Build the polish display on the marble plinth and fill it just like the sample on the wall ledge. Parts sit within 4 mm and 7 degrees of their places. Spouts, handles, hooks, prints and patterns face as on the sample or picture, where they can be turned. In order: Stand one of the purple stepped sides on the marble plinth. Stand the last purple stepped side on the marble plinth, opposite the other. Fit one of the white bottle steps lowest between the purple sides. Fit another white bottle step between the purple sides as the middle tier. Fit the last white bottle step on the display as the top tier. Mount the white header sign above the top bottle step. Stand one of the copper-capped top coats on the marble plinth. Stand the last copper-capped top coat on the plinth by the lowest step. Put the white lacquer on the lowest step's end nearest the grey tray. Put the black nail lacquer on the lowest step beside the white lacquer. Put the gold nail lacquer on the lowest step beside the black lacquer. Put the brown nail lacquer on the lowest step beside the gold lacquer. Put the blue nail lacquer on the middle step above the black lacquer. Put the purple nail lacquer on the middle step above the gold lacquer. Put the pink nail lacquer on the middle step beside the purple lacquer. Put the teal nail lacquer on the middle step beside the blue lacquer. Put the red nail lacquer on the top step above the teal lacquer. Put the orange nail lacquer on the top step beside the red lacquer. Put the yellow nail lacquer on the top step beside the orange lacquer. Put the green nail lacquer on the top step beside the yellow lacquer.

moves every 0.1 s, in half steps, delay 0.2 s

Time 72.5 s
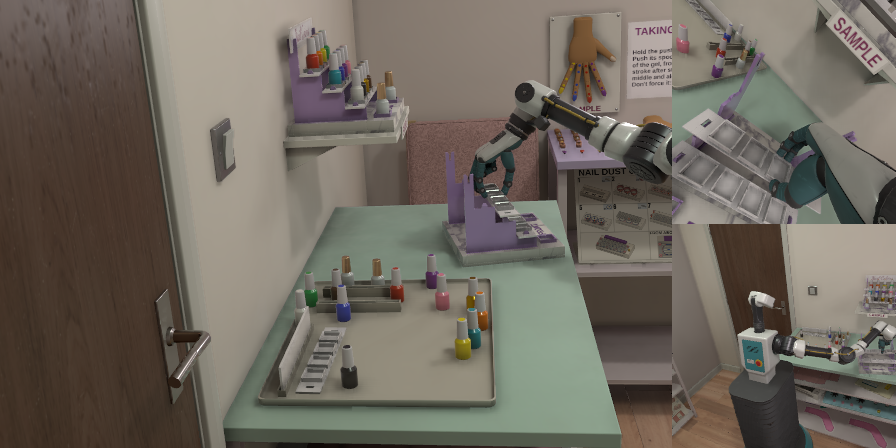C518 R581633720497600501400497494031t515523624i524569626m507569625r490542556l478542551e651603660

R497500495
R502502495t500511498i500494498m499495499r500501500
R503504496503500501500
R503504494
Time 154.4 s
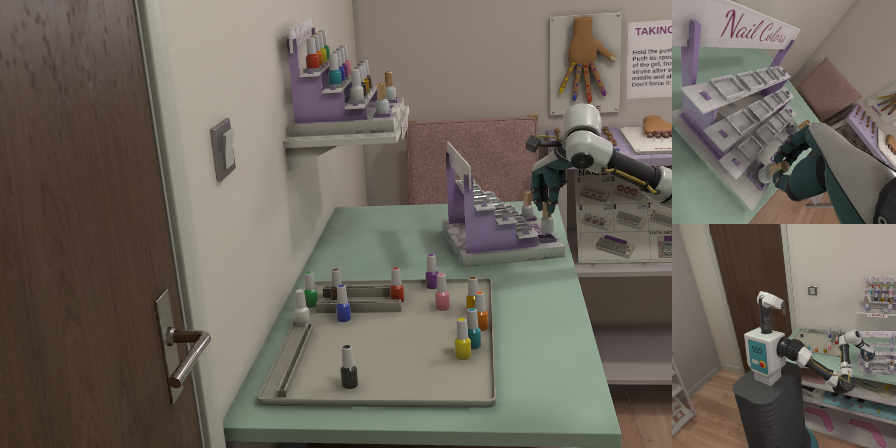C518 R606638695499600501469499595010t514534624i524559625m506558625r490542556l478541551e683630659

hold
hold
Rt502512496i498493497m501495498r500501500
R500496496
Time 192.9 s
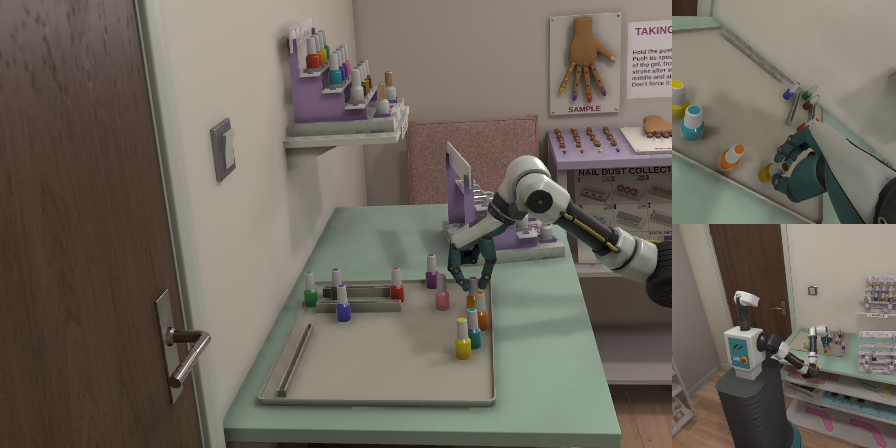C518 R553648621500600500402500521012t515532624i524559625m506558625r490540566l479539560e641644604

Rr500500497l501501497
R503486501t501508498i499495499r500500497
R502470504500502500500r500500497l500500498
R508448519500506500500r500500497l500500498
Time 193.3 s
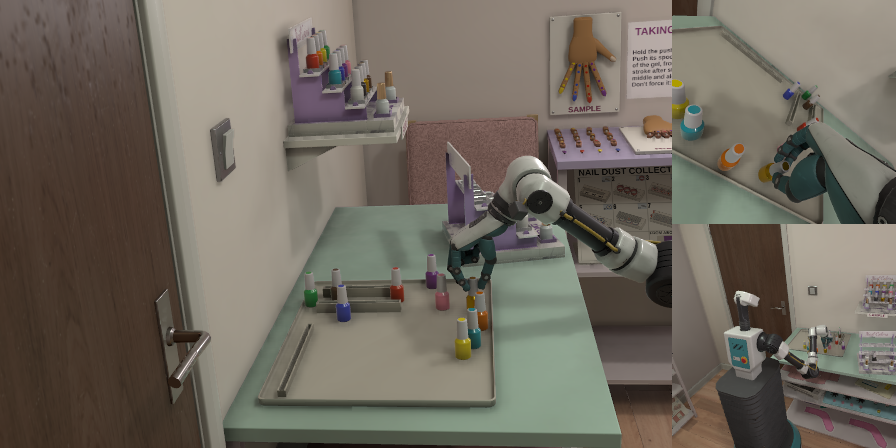C518 R553648621500600500402500521011t515533624i524559625m506558625r490540561l479540555e641644605

R515432542500514500500
R525420564500522500500r500501498l500501498
R529414577500528500500
R533414584500532500500
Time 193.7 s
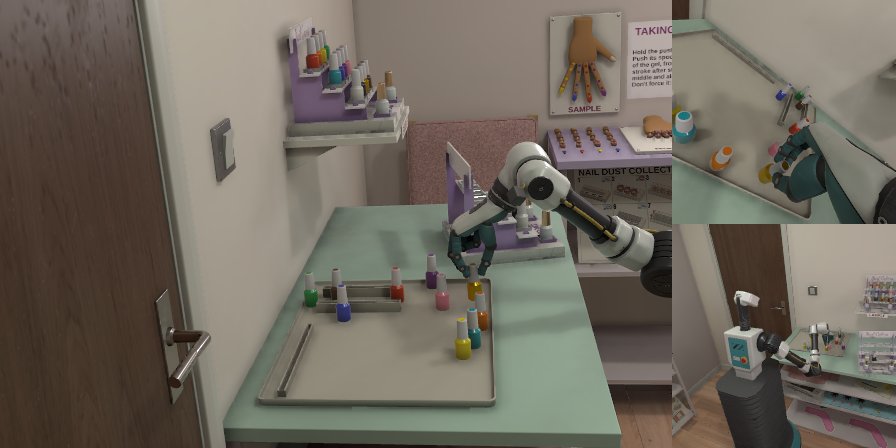C518 R554638626500600500404500527011t515533624i524559626m506558625r490540559l479540553e642636614

R535418588500534500500r499501498l500501499
R538422589500536500500
R538426589500538500500
R538430593502540499500t500508498r500502499l500500499
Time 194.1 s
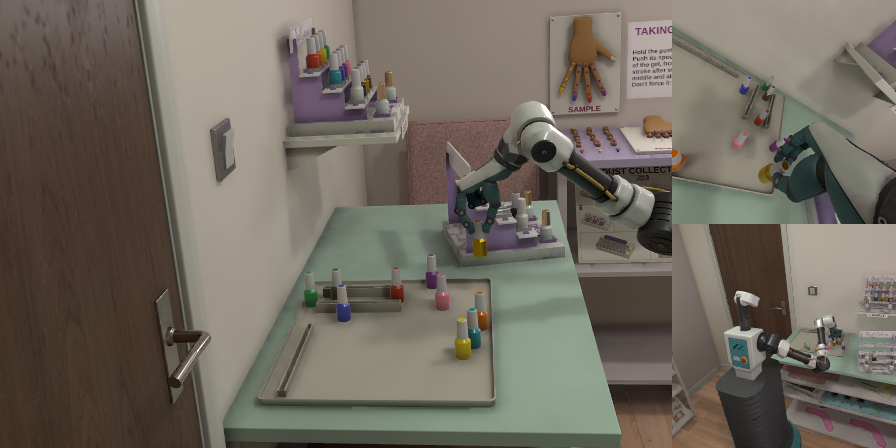C518 R561623643500600500412500547011t515533624i524559626m506558625r490541557l478541552e647621627

R540436597503542501500
R542444600502542499500
R542452605500542500500t501508498i499495498
R543462606500538500500t501509498
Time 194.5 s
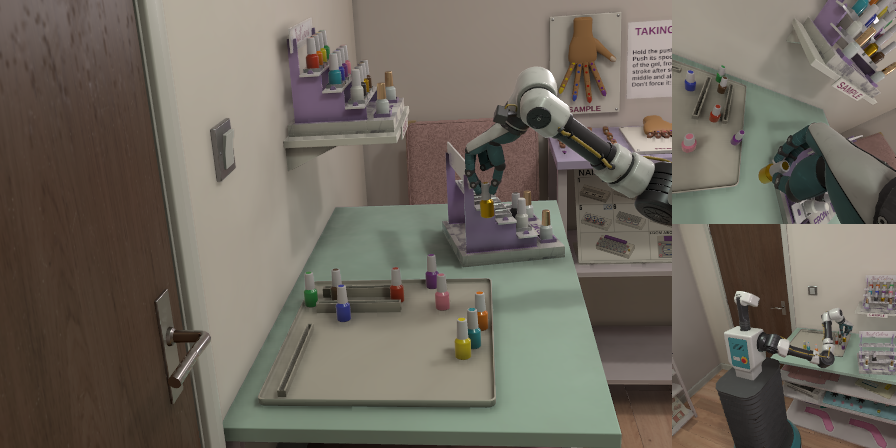C518 R568610663500600500428500569011t514533624i524559626m506558625r490543556l478542551e647612631

R543474608502536499500t501510497i499494498m500496498
R544484610502532499500t501511497
R545496612502528499500t502512497i499493498m500495498
R546508609502522499500
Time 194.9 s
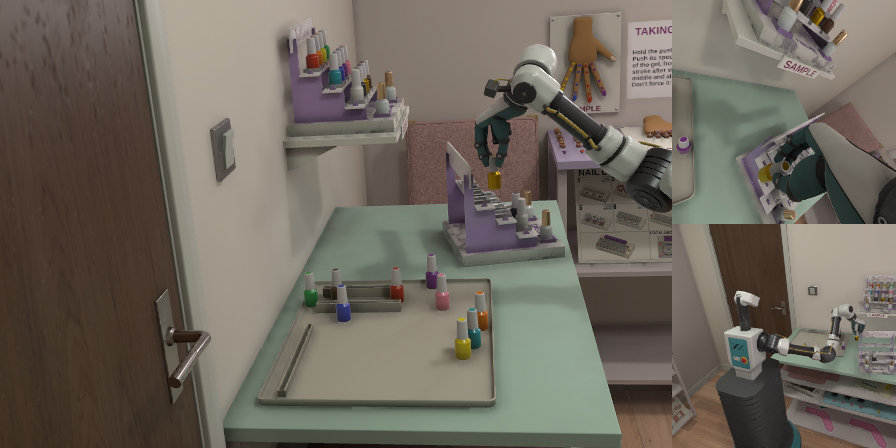C518 R576604684500600499448501585010t514533624i524558625m506558625r490543556l478541551e641606632

R548520608504520500500
R543536599504518500500
R537550582504514498500
R528568562502510499500
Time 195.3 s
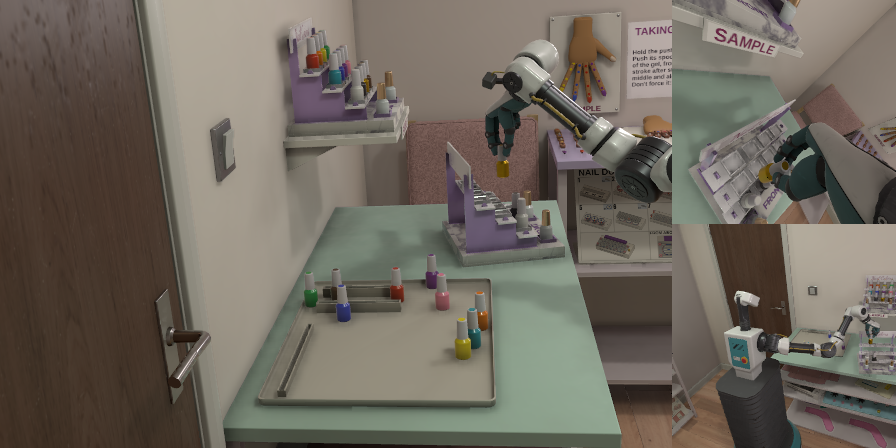C518 R585606706500600499462501593010t515533624i524558626m506558625r490543556l478541551e638601633

R519584544502506499500
R514586527
R508572511503502501500
R505548502
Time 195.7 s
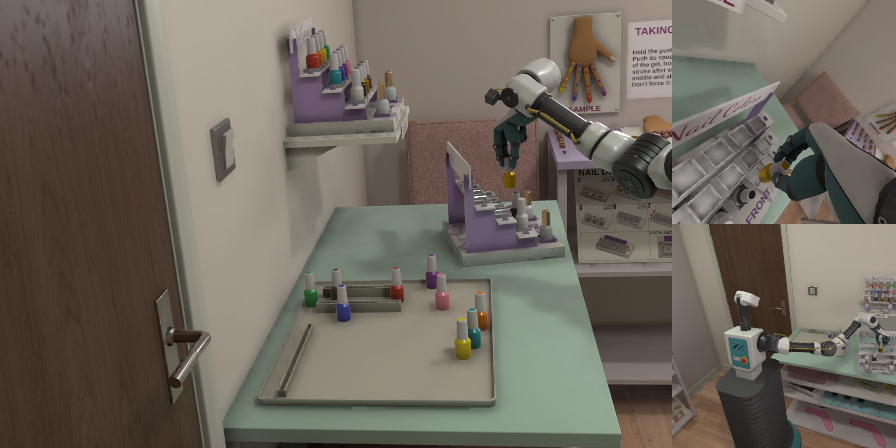C518 R590621719501600499468501595010t515533624i524558626m506558625r490543556l478541551e638603632

R504524498t501507498i498495498m500497499
R503508496
R502502495
hold
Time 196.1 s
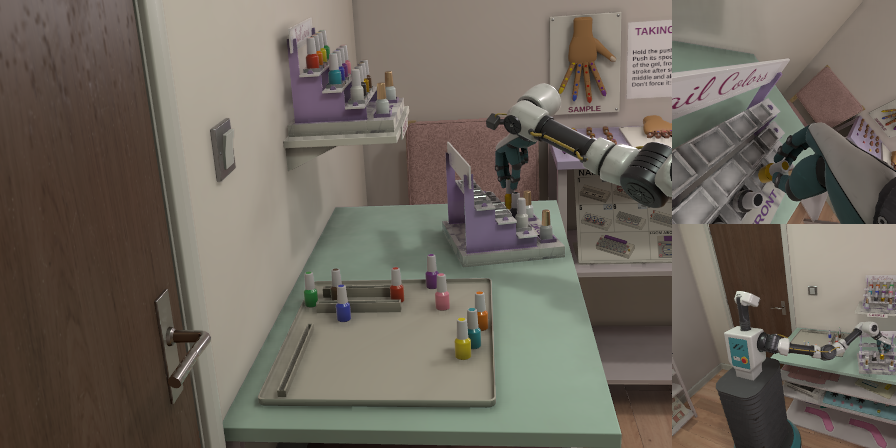C518 R591630720500600500469500595010t515533624i524559626m506559625r490543556l478541551e641606632

hold
R503494496
hold
hold
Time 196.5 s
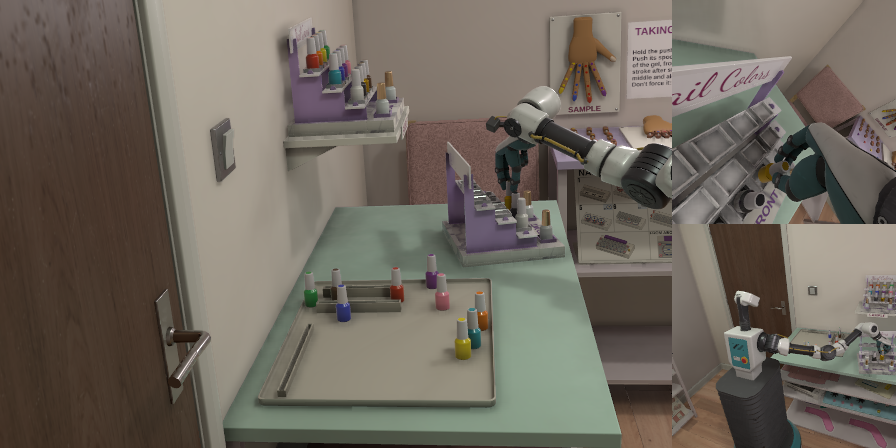C518 R591631720500600500469500595011t515533624i524559625m506558625r490543556l478541551e642606632

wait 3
R503496494
hold
hold
R504494495
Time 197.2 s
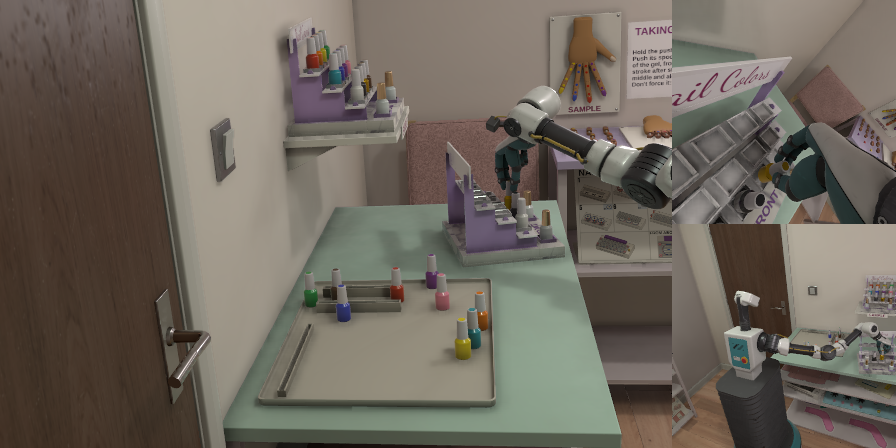C518 R591631720500600500469500595011t515533624i524559625m506558625r490543556l478541551e642606632

hold
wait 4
R503498496
R503502494
R503504494
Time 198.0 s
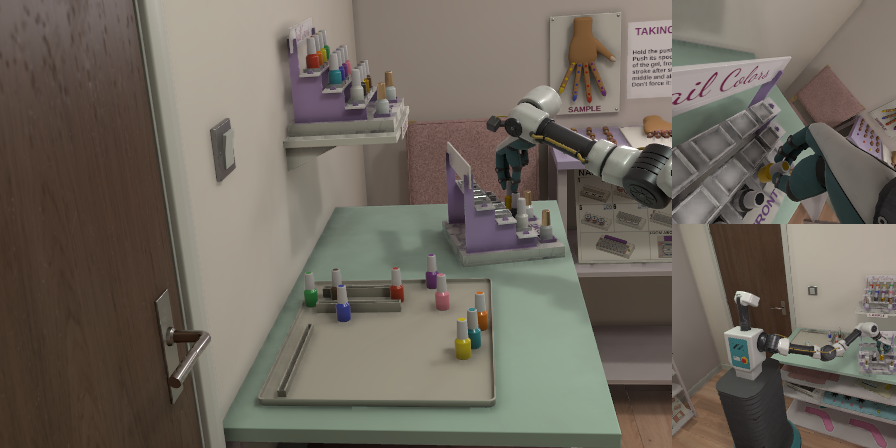C518 R591631720500600500469500595011t515533624i524559625m506558625r490543556l478541551e642606632

R504506495
R503508496
R503510496
R503508496
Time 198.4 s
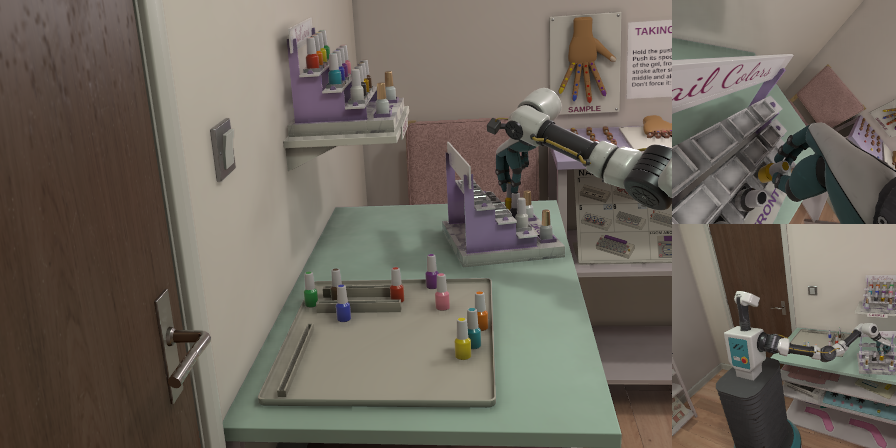C518 R591632720500600500469500595011t515533624i524559625m506558625r490543556l478541551e643607632

R503504496
hold
hold
hold
